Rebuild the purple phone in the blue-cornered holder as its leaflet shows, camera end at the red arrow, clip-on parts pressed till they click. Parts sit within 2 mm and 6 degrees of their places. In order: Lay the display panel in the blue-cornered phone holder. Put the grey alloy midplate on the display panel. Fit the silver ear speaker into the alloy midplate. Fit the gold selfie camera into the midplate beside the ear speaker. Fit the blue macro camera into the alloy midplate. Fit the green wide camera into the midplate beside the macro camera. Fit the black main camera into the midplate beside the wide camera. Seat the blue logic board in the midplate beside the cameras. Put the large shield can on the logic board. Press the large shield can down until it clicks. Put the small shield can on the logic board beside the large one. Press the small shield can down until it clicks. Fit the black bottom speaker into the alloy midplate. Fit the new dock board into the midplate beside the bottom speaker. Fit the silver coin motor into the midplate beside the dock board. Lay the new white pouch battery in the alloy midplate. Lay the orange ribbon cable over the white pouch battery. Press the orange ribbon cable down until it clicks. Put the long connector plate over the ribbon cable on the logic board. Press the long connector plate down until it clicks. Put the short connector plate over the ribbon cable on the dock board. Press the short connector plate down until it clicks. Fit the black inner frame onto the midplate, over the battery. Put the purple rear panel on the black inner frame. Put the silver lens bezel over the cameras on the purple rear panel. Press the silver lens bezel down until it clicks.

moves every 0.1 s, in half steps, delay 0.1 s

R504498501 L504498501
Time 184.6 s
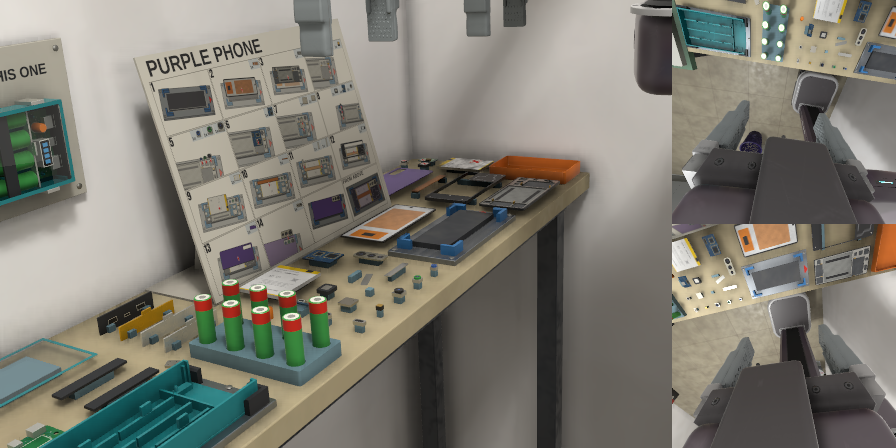C519 R548531519499600500558501581094e598426518 L501526440501600499558500581094e552420440

B504504501
B512514505
B521525509
B526530510
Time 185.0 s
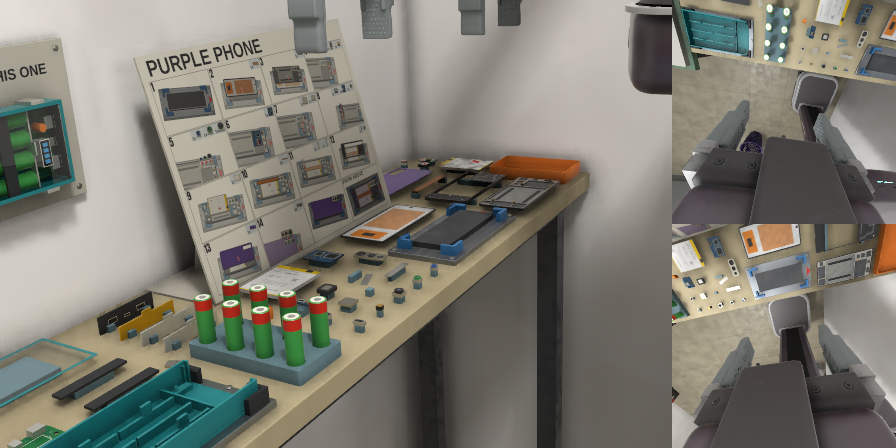C519 R544531518499600499557501582094e594426517 L498525438500600499558501582094e549420439

B525527509
B517518507
hold
hold
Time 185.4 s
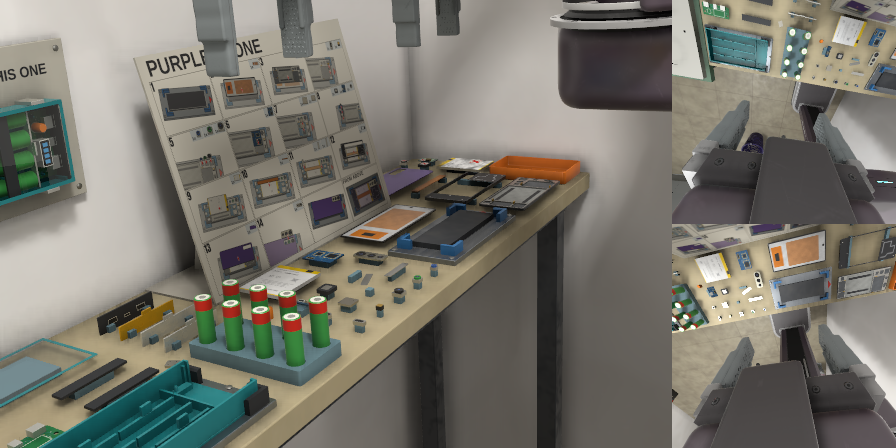C519 R525532511501600500555500583094e579426513 L480527431502600500556499583094e535420434

hold
hold
hold
hold
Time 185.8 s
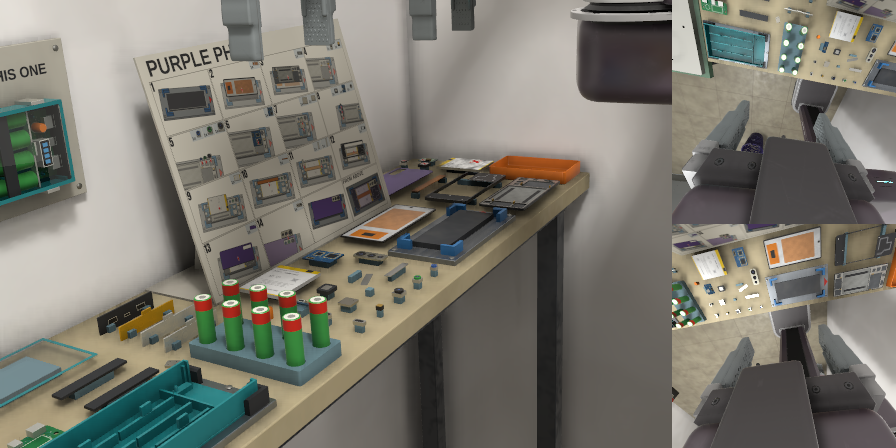C519 R530531513499600500556501583094e579426513 L485525432500600499556500583094e536420434

hold
R506498501 L506496501
hold
hold
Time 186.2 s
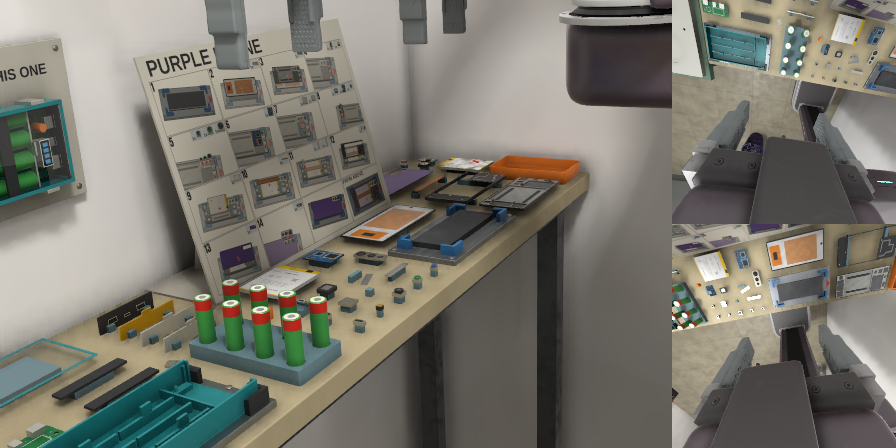C519 R528531512500600500555500583094e579426513 L483526432501600500556500583094e535420434

R500502500 L502502500
R498512500e498514500 L498512500e498514500
R500526500e502528500 L500526500e500528500
R504540501e500540500 L502540500e498540500
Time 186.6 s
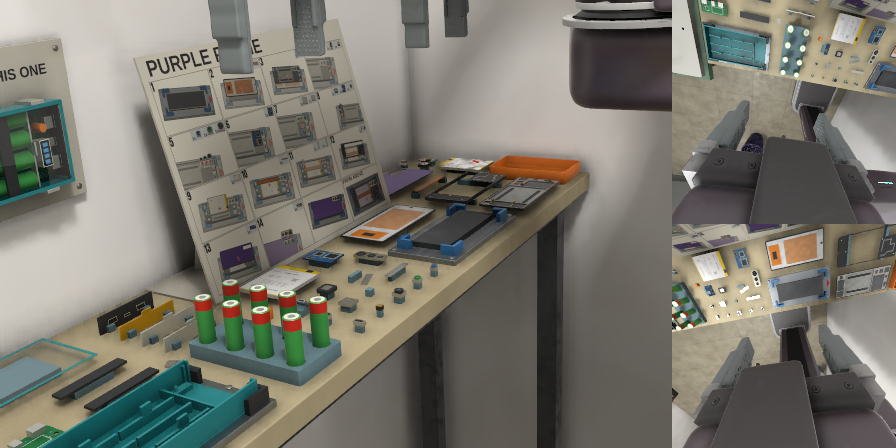C519 R528534512500600500556500583094e578427513 L484528432501600500556500583094e535421434

R504548501e494544500 L504548501e494544500
R504548501e494544500 L504546501e496544501
R502542500e498542500 L504540501e498542500
R502536500e502540500 L504536501e502540500
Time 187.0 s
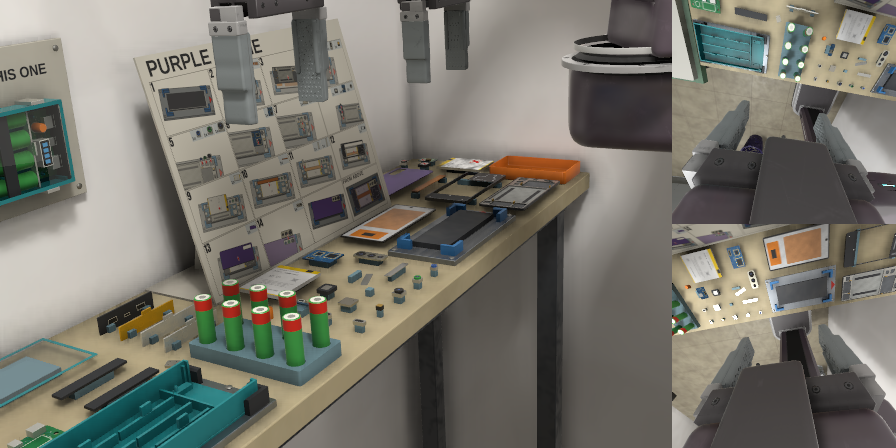C519 R528544512500600500556500583094e577436513 L484538432501600500556500583094e534431434

R504536501e502540500 L504536501e502540500
R504538501e502540500 L504536501e500540500
R504534501e502538500 L504534501e502538500
R502524500e508532500 L502524500e508536500
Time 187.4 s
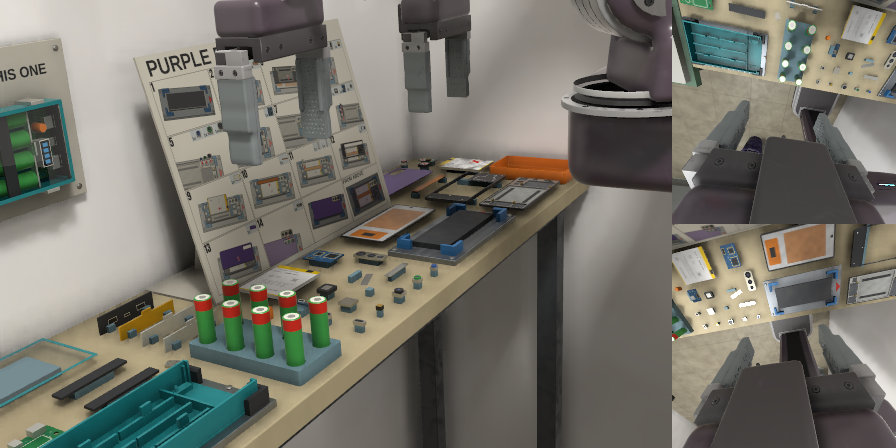C519 R528553512500600500556500583094e577445513 L484547432501600500556500583094e534440434

hold
hold
hold
hold
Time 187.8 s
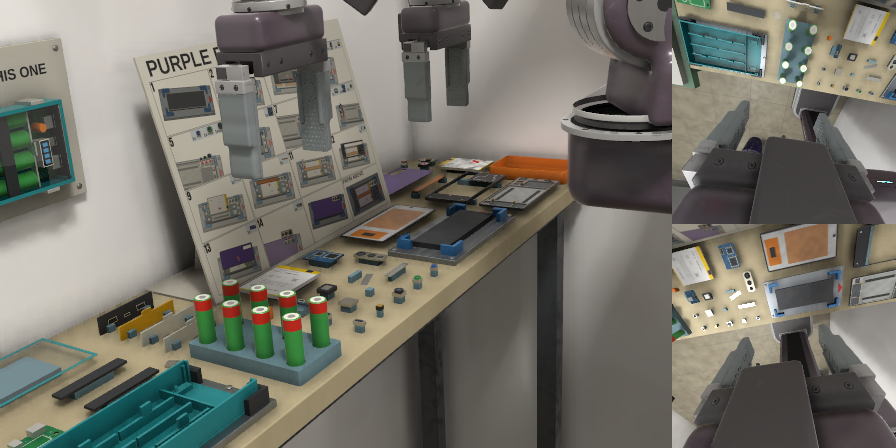C519 R528555512499600500556501583094e579450513 L484549432501600500556500583094e536444434

hold
R501500502500508500485 L507502506500500500460
R501498504500518498500 L511508515501500502460
R497498512500526498500 L518520535501500502460
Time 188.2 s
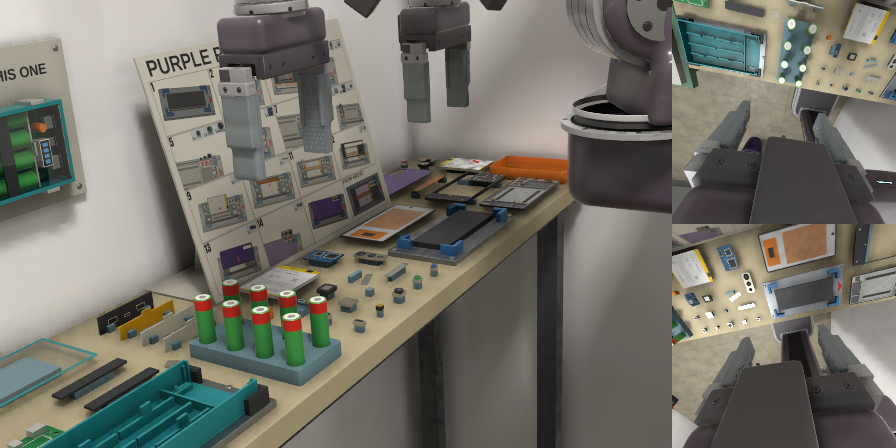C519 R528555513500600500559500581080e578450513 L484550433501600500556500583076e535444434

R493500519500534500500 L528534554500500500460
R490500524500538502500 L532542570500500500460
R487500528500538502500 L537548581
R487498528500538500500 L539550584
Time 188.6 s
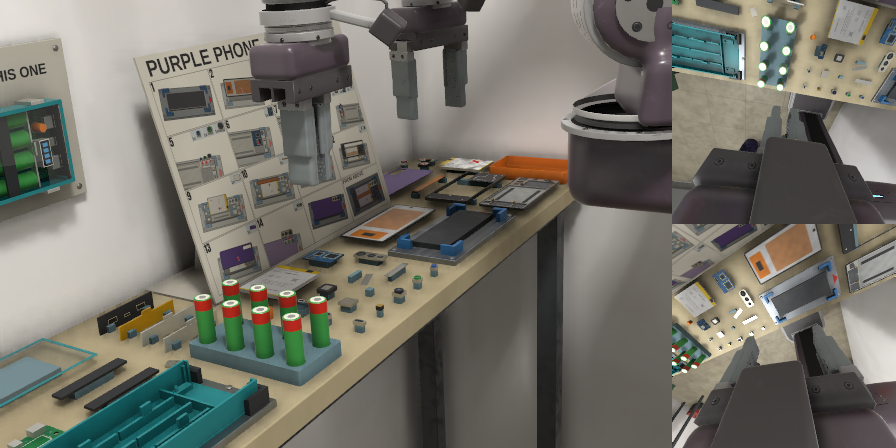C519 R526555517500600499578500562079e577450514 L489558446500600499556501583012e534445438

R487498528502538500500 L539550582
R487498528502536500500 L539550582
R487498526500536500500 L539550582
R487498526500538502500 L536548579
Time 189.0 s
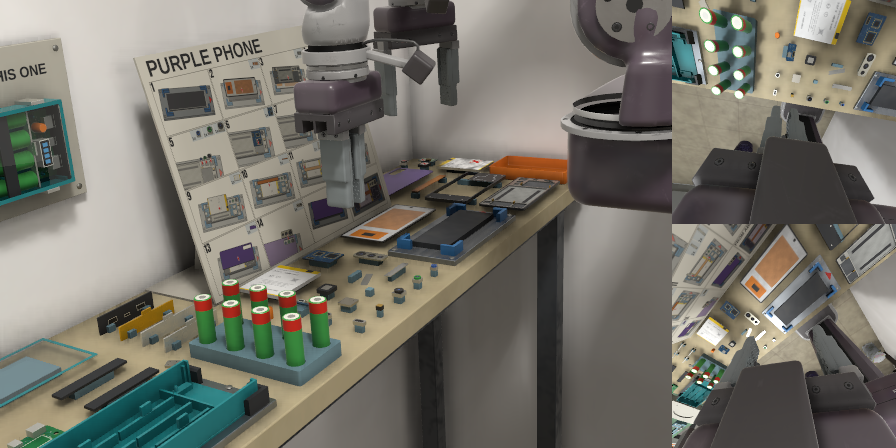C519 R522555523501600500593500538079e574452517 L498570464500600499556501583012e529450449

R487502528502538500500 L532542570
R487506528502538500500 L527532556
R487514526502538500500 L519522540502498499500
R487532526501536502500 L513512522
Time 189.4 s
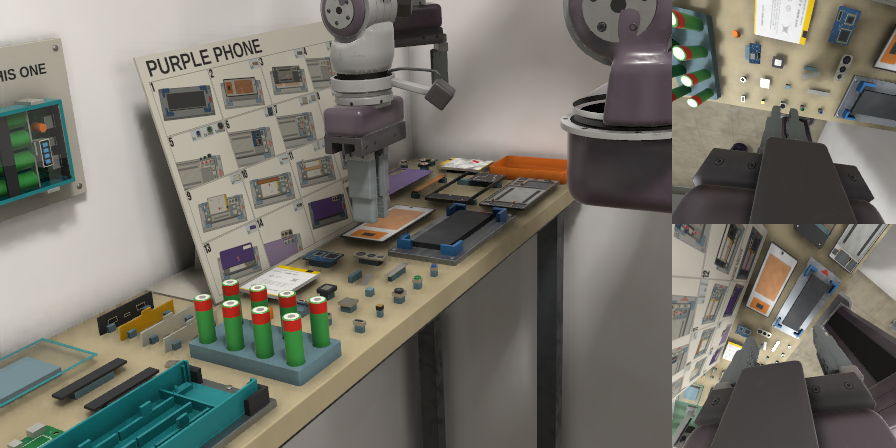C519 R519556529501600500600499509079e572454520 L504579478500600499556501583012e527456461

R487554526500536502500 L506506510
R485574525500538500500 L503502505
R487590526502538500500
R487594526501536502500
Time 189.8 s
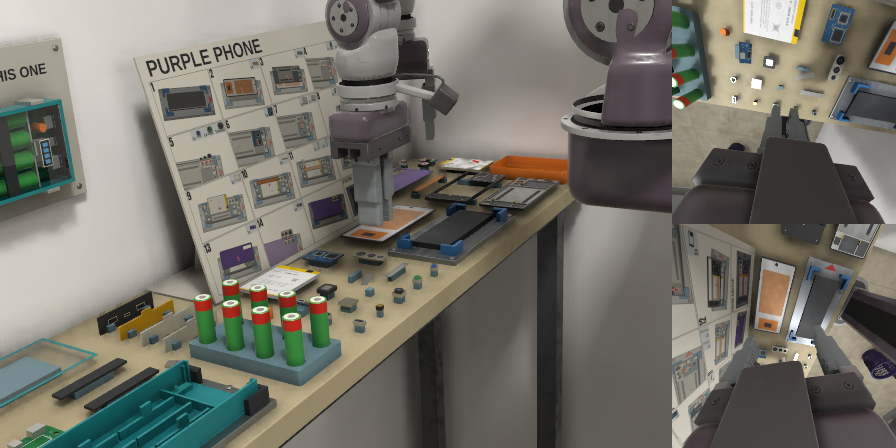C519 R515570535501600499598499480079e564461524 L505580480500600500555500584012e526457464

R488590522501536502500
R491578518501536502500
R495564513501532502500
R498548508501524502500
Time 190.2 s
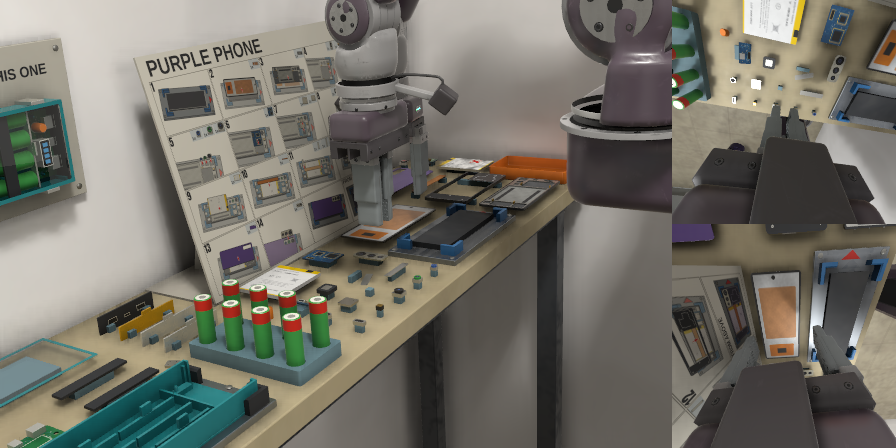C519 R512589540501600500588499453079e554475529 L505580480500600500555500584012e526457464

R499532504500514502500
R500516502500506502500
R502506500
hold
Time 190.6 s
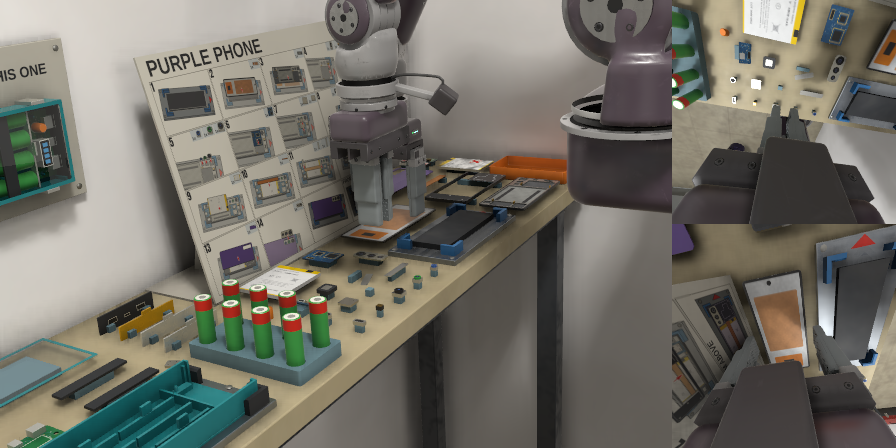C519 R512595541500600499583500445079e551481531 L505580480500600500555500584012e526457464

R502500499
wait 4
L502498499
R504496499 L502496499
hold
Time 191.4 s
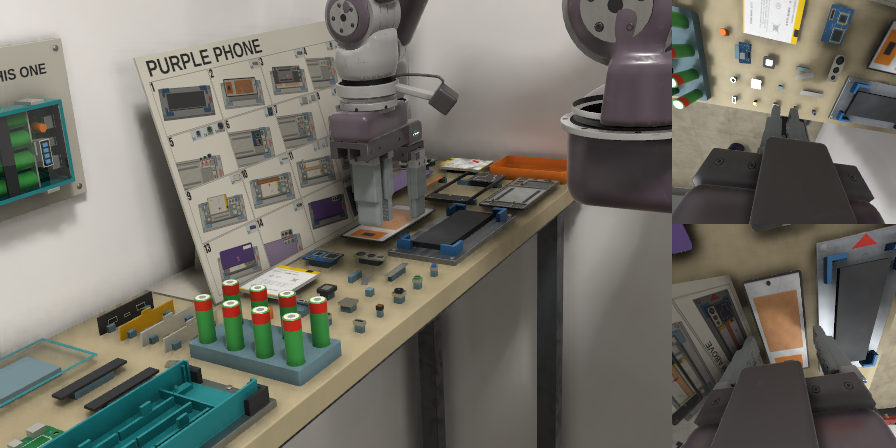C519 R512595541500600500583500445079e551481531 L505580480500600500555500584012e526457464

hold
hold
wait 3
R500504500500502500496
R500510500502502499500
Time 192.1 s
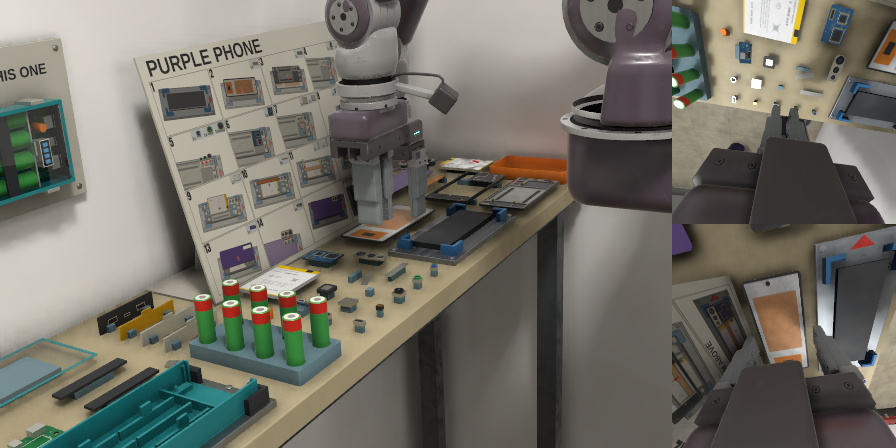C519 R512595541500600500583500445079e551481531 L505580480500600500555500584012e526457464

R500512500
R500510500
R500510500
R500510500
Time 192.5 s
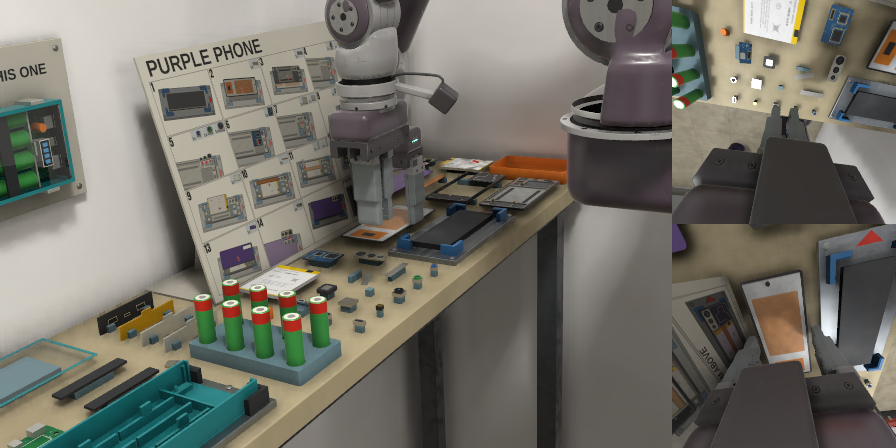C519 R512598541501600501583500444075e549483530 L505580480500600500555500584012e526457464

R500508500
R502504500
hold
hold
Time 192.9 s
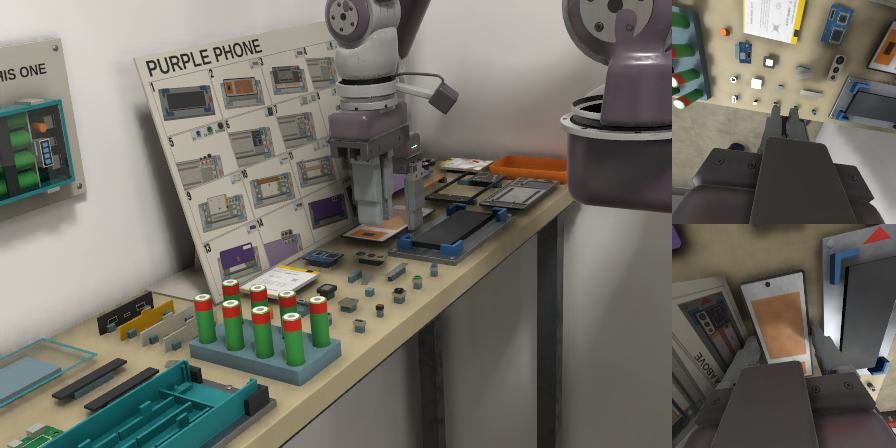C519 R511600541501600501583500444075e549485531 L505580480500600500555500584012e526457464

R502498499500500500488
hold
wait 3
R500498500500500502490
hold
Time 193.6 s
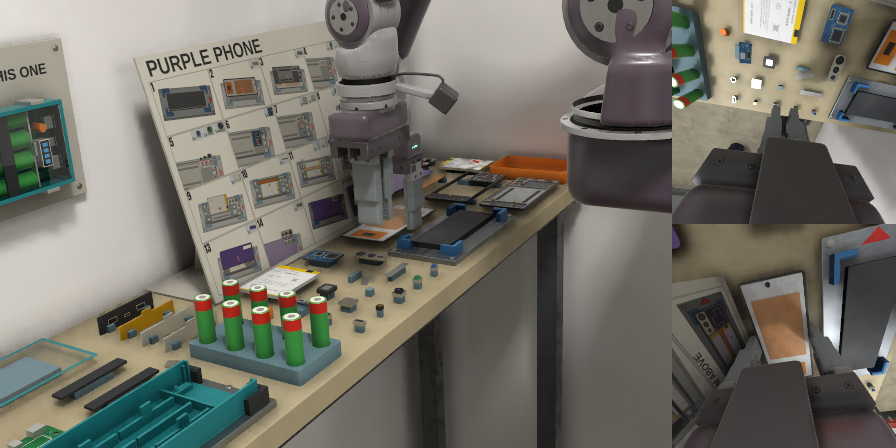C519 R512600541501600501583500444071e549485531 L505580480500600500555500584012e526457464

hold
R502490500
R504480499
R507474498
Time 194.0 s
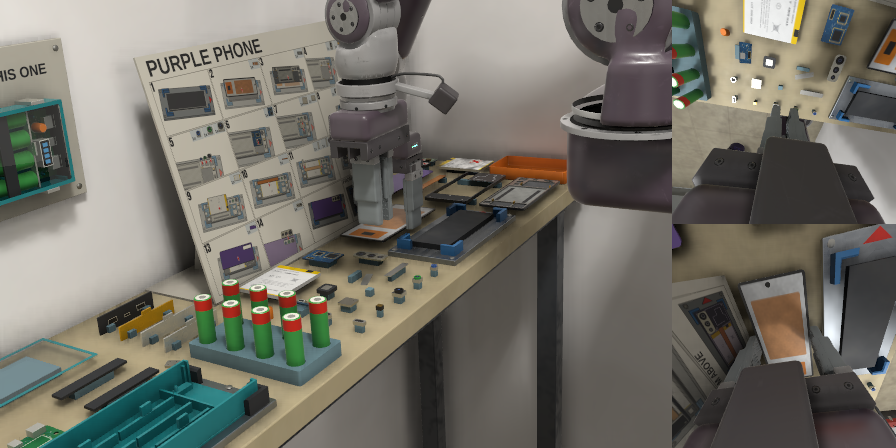C519 R511599541500600500583500444071e549484531 L505580480501600500555500584012e526457464

R515476491
R542486473
R572498452
R584502443
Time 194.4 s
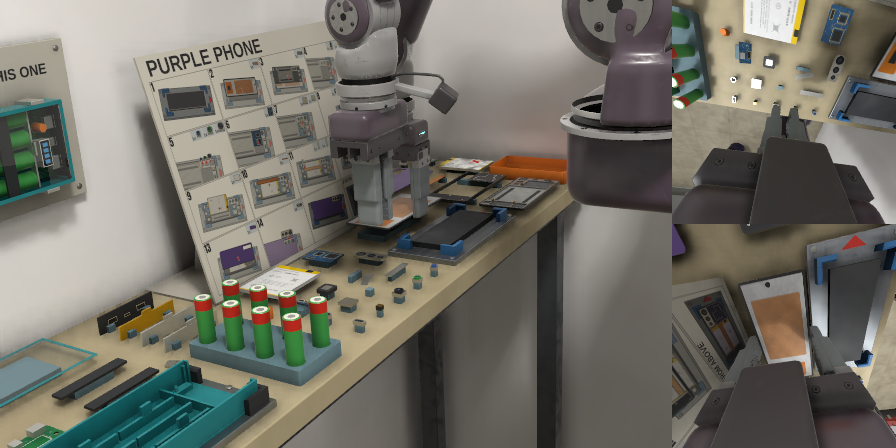C519 R516595538500600500583501444071e552479529 L505580480501600500555500584012e526457464

R584506445
R561506462499500498500
R532504479
R512502493 L502500500
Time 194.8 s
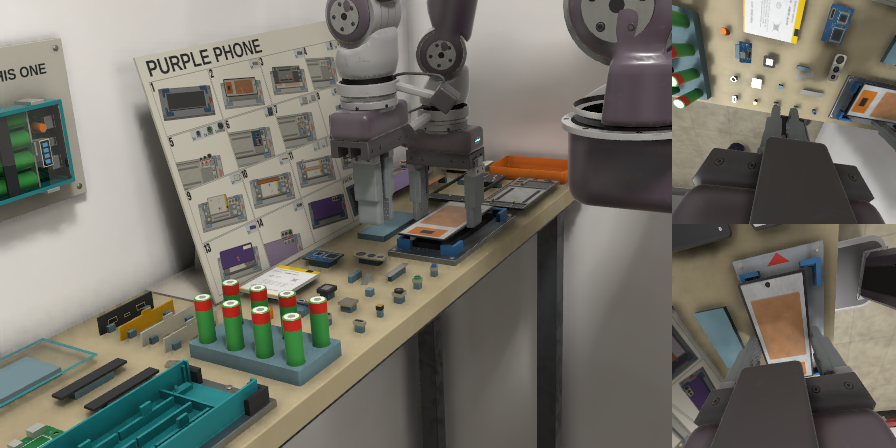C519 R532596527500600501583501444071e556474523 L505580480500600500555500584012e526457464

hold
hold
hold
hold
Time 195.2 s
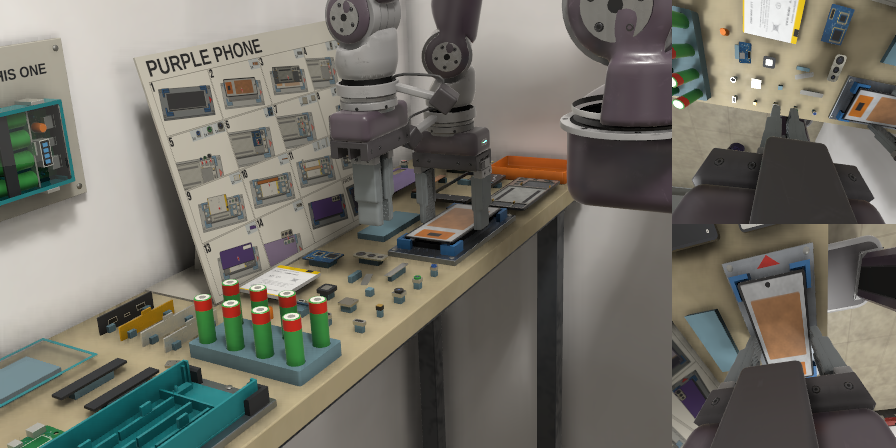C519 R533597526500600500583500444071e556474523 L505580480501600500555500584012e526457464

R502498499
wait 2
R502500500
hold
R500502500
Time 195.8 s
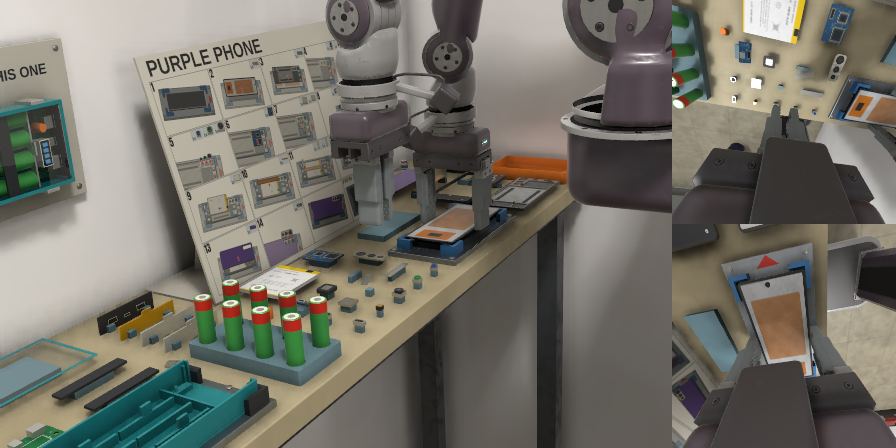C519 R533597526500600500583500444071e556474522 L505580480500600500555500584012e526457464

R500502500
R502502500
R502504500
R502508500
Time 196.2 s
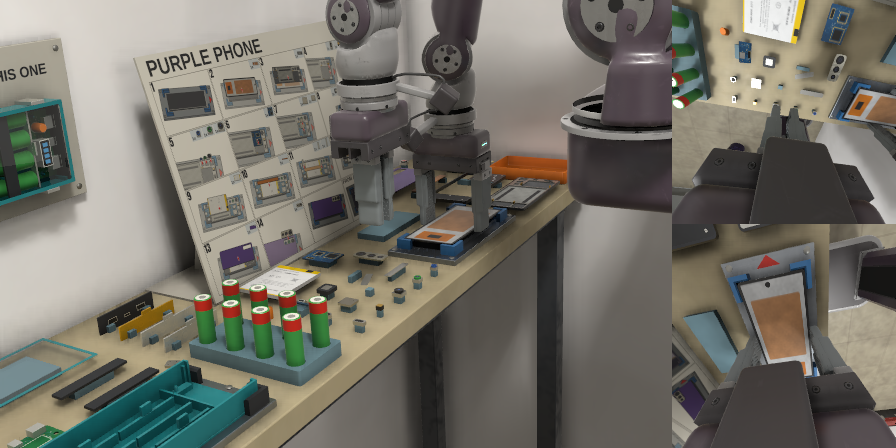C519 R533598527500600500583500444071e556474523 L505580480500600500555500584012e526457464

R500508498
R502512499
R502514499
R502516499
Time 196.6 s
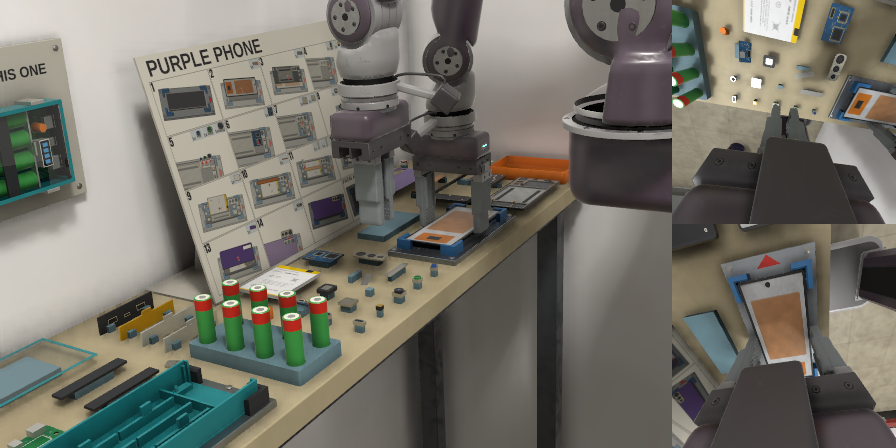C519 R533598527500600501583500444071e555475523 L505580480500600500555500584012e526457464

R502518499
hold
hold
hold
R502508499
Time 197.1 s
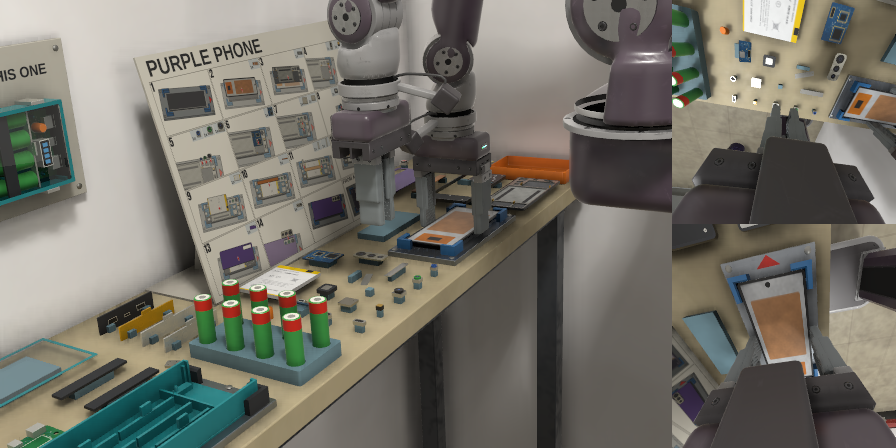C519 R533598527500600501583500444071e555475523 L505580480500600500555500584012e526457464

R502502499
R502500499
R502500499498500500510
R502500499498500500509
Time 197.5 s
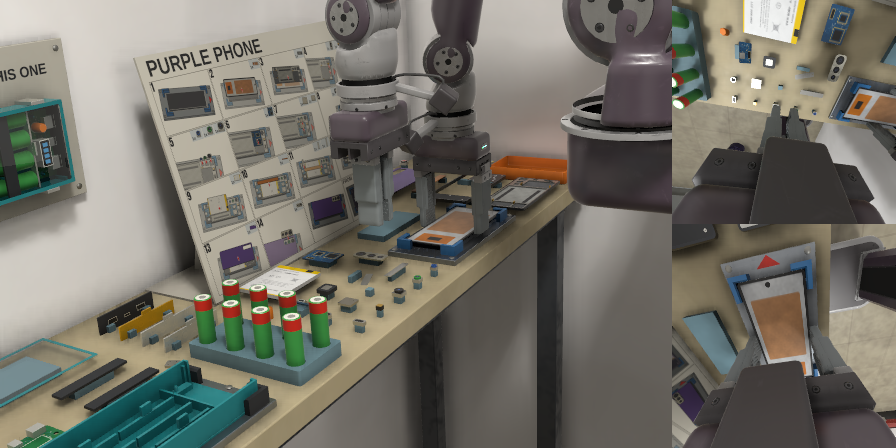C519 R533598527500600501583500444072e555475523 L505580480501600500555500584012e526457464

hold
hold
hold
R500490500
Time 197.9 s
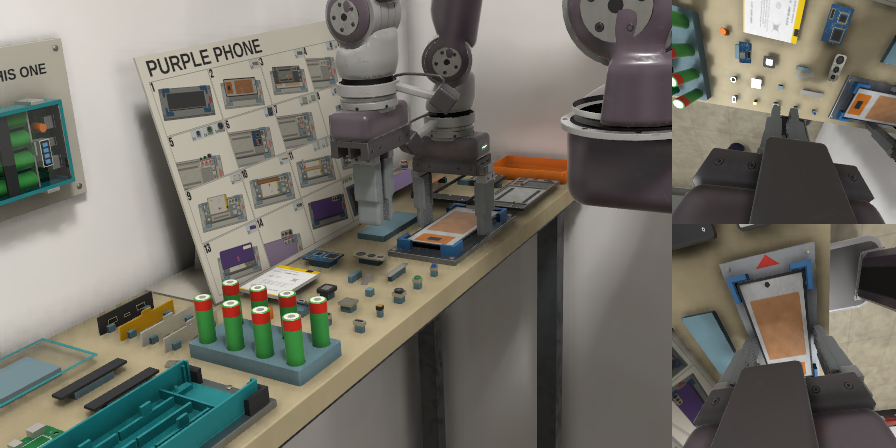C519 R533598527501600500583500444080e555475523 L505580480500600500555500584012e526457464

R502482500
R504472501
R507466504500500500506
R518474519
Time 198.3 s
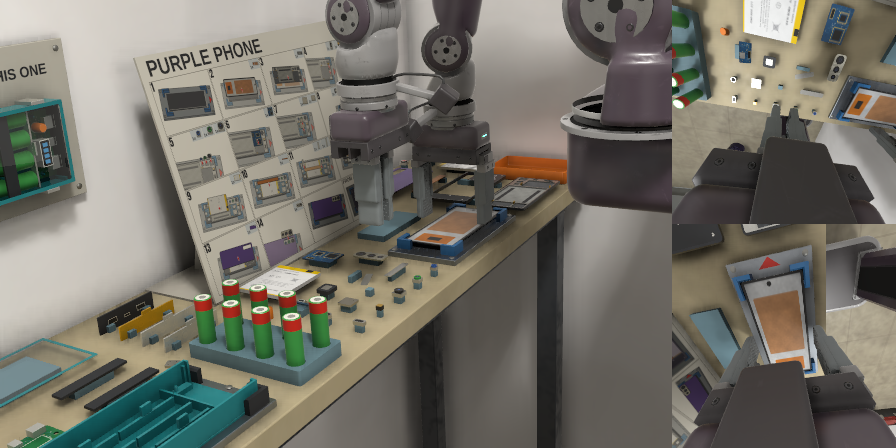C519 R533594527500600500583500444080e557472523 L505580480501600500555500584012e526457464

R531486534
R543496552 L502498500
R554498565
R559498570
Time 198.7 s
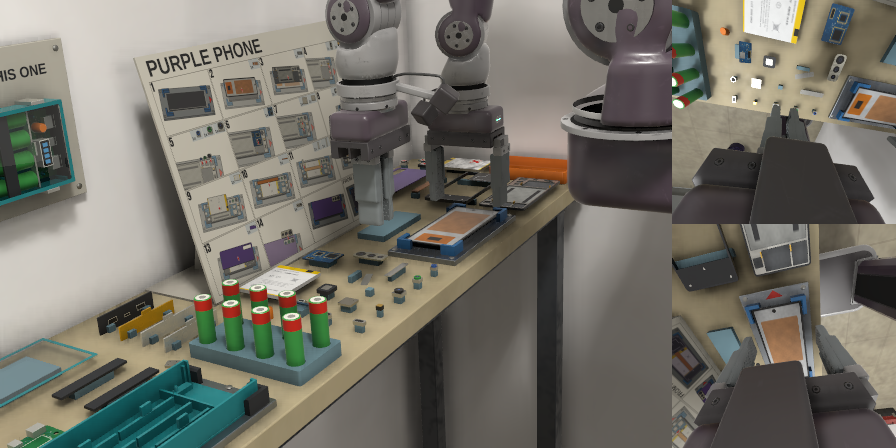C519 R541591536500600500583500444086e562468528 L505580480501600500555500584012e526457464

R559500570
R561500571
R559502570
R556508565
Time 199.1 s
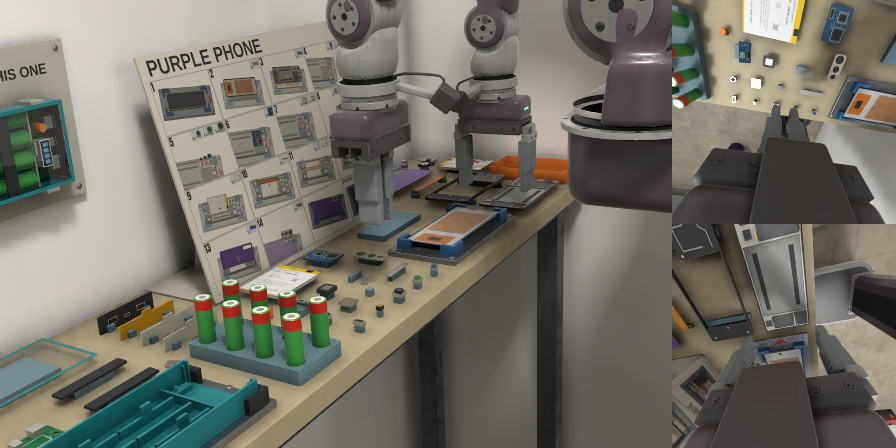C519 R554591552500600500583500444086e569467540 L505580480501600500555500584012e526457464

R551512560
R538514547502500500500
R527512532
R516508518
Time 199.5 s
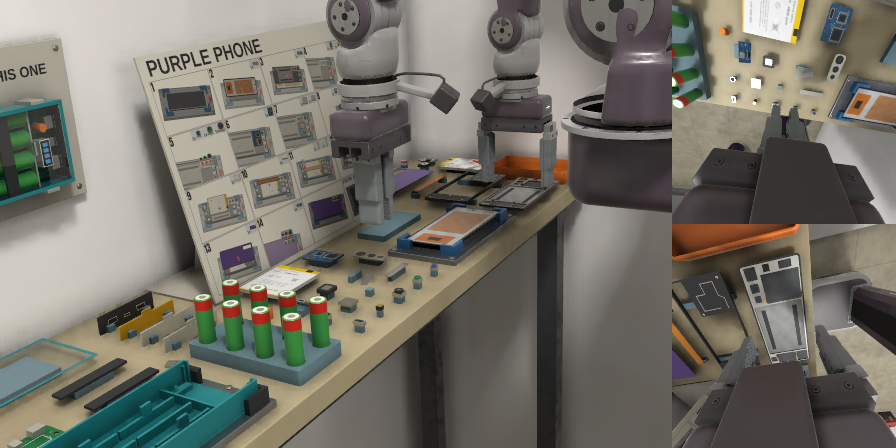C519 R563594564500600500583500444086e575469551 L505580480500600500555500584012e526457464

R508504508
hold
hold
R502498500500500500500
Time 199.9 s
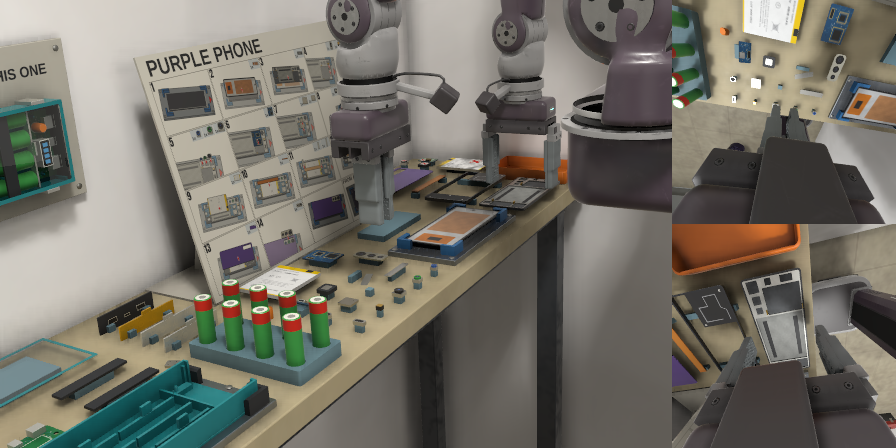C519 R565595566500600500583500444086e576470554 L505580480500600500555500584012e526457464

hold
hold
hold
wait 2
R500506498500500500493
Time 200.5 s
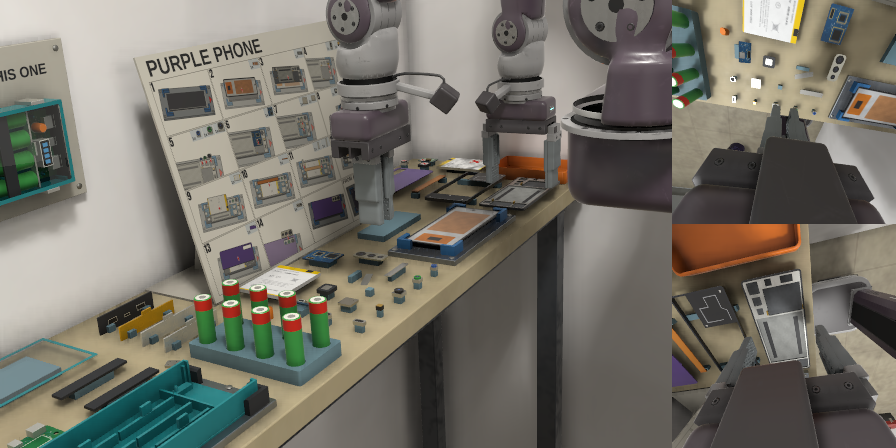C519 R565595566500600500583500444086e576470554 L505580480500600500555500584012e526457464

R500512500
R500512502
R500512500
R502510499
